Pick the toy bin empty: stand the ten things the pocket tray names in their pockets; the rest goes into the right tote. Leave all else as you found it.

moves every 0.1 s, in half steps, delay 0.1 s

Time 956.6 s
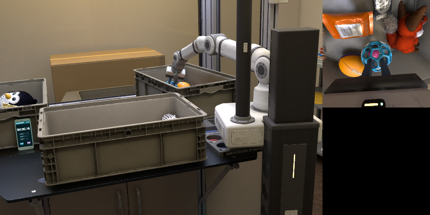C516 R502637819474581552404475490023e559562709

R507454482
R508434474
R509430465
R500426452
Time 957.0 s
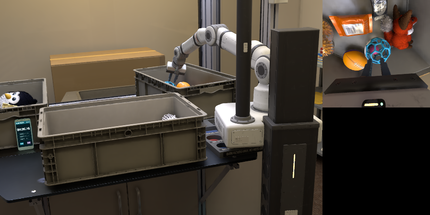C516 R504627815474581552404475490023e560551707

R492424433497498499500
R480426417495498498500
R472432407494498496529
R467444401492500497500
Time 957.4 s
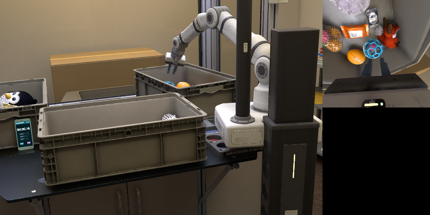C516 R502612801474582551404475490023e561531698

R466452395491500495500
R465466388489498496500
R464476385487498495500
R463490383486498493500
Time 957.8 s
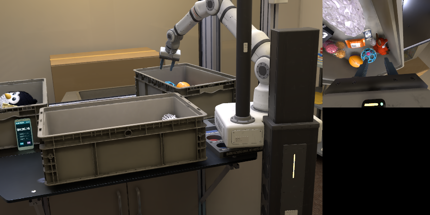C516 R495604779475585546403477490052e559515685

R461498384486498493500
R460502382484498494500
R462502381484498494500
R462502381484498494500
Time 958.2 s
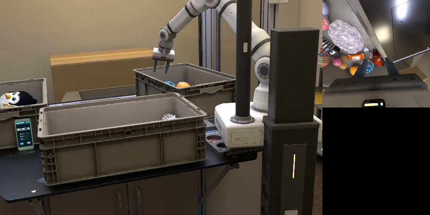C516 R487603755479590537402481491052e556507674

R463504383484498494500
R463504383484498494500
R463502383486496493500
R463502383486496493500
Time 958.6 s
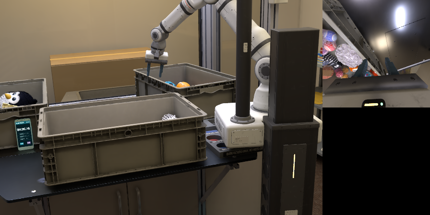C516 R480603731482595527402484492052e553502665

R463500383484498494500
R463502383484498494500
R465502382485498496500
R462502381485498496500
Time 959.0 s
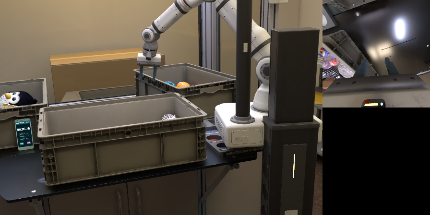C516 R472604707486597518401488491052e550500656

R463500383485498496500
R463502383484498494500
R463502383484496494500
R463500383484496494500
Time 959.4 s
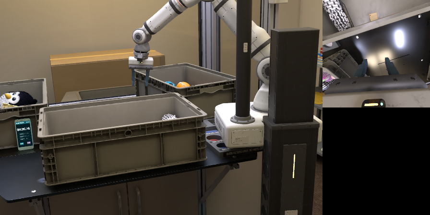C516 R465604683490599508401491491052e546499647

R463500383485498496500
R463500383485498496500
R463502383485498496500
R463500383484498494500
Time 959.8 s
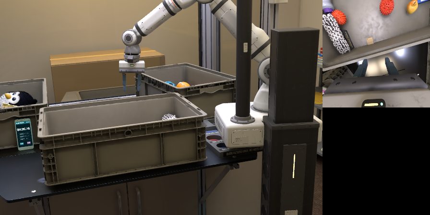C516 R458604659493600497401493490052e541501639

R463500383484498494500
R463500383485496496500
R463502383485498496500
R463502383485498496500
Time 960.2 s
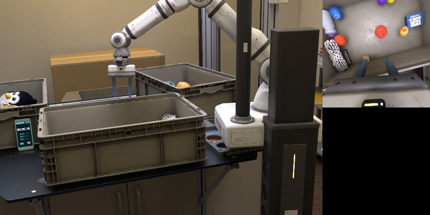C516 R450604635497599487401496488052e536504632

R464504385485498496500
R464510385485498496500
R465518387486498498500
R464526389488498497500
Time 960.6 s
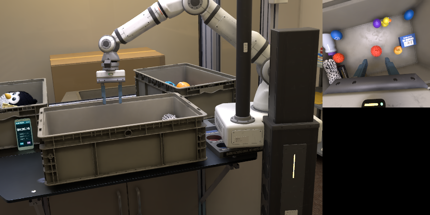C516 R443606611501597478401498487052e529510624

R465530393488498497500
R467538397490498498500
R469544402491498500500
R469548406493500499500
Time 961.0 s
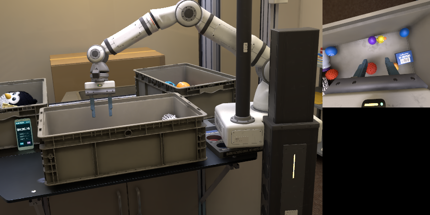C516 R436613589504596471401500486052e521520615

R471550415493500499500
R478546431495500498500
R484534450496500500500
R490518474
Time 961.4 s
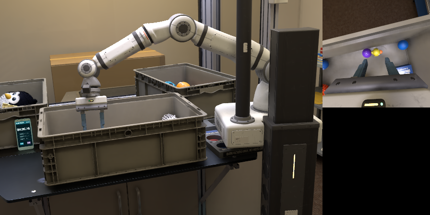C516 R431622573506594467401501486052e515533607

R496506491
hold
R500500500
hold
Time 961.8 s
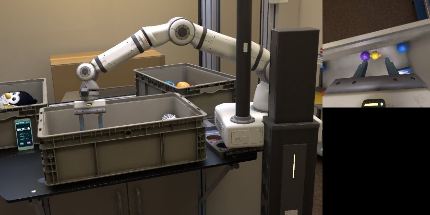C516 R431624571505594466401500486052e514535606

hold
R500524500
R501550497
R500568496
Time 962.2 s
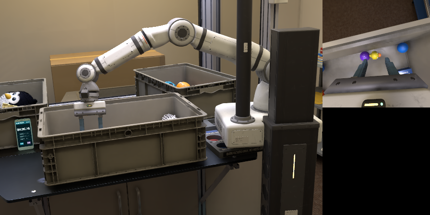C516 R431627571505594466401500486052e513536605

R499568492500498500500
R501564488
R502558486
R502546486
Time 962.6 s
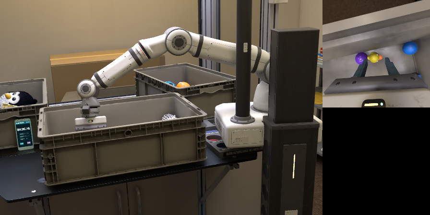C516 R430641569506594466401500485052e510544604

R501538488
R501522493
hold
R500498500
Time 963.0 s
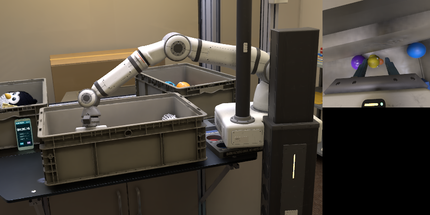C516 R431647567505594466401500485052e509549603

R500500500500500500497
hold
hold
R501498502500500500497
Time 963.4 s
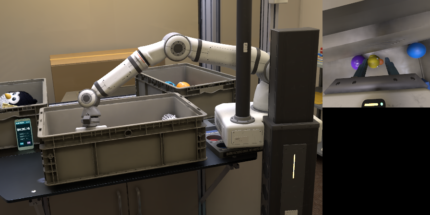C516 R431647566505594466401500485049e509549603

R501498502500500500497
hold
R500500500500500500497
hold
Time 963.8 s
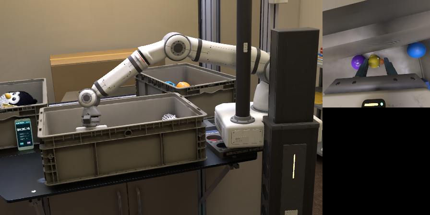C516 R431647567505594466401500485043e509549603

R500500500500500500497
hold
R500498500500500500497
hold
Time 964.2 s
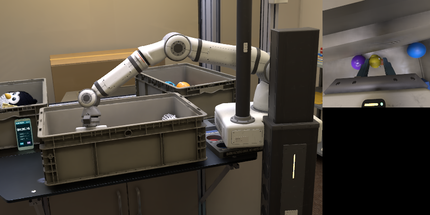C516 R431647567505594466401500485037e509549603

R500500500500500500497
R500500500
R500500500500500500497
hold
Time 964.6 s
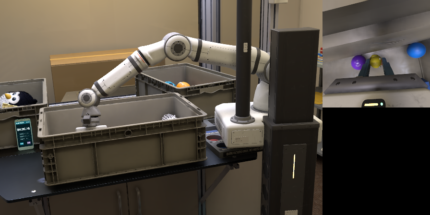C516 R431647567506594466401500485032e509549603

R500500500500500500497
hold
R500500500500500500497
hold
R500500500500500500497
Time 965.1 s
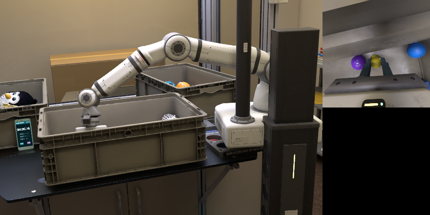C516 R431647567506594466401500485028e509549603

hold
R500500500500500500497
hold
R501500502500500500497
hold
R500498500500500500497
R500496500
R499478503500500500497
R500456509
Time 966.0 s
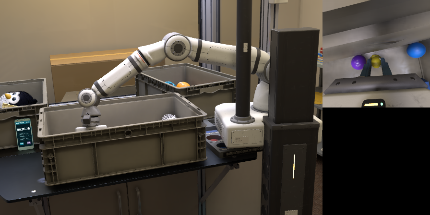C516 R431647567506594466401500485027e509549603

R500436515500502500500
R505428522
R512420532500504500500
R521414541502504499500
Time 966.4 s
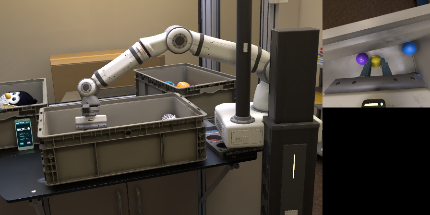C516 R431636569505594466401500486027e511541604

R527408551502506499500
R532406558501508497500
R537408562501510497500
R539412568503510497500
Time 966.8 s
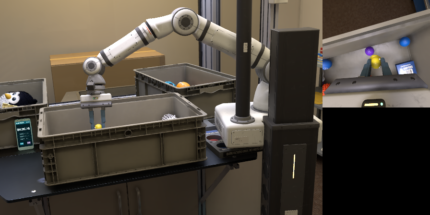C516 R436618579504594467400501490027e519525610

R543422573503514497500
R546434583505518496500
R551448589504522494500
R553462595504526494497
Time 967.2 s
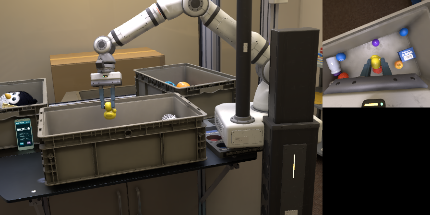C516 R444602594502595468400503500027e529510617

R555478598504530494500
R556488602506532493500
R556496602506532493500
R556498602506534493500
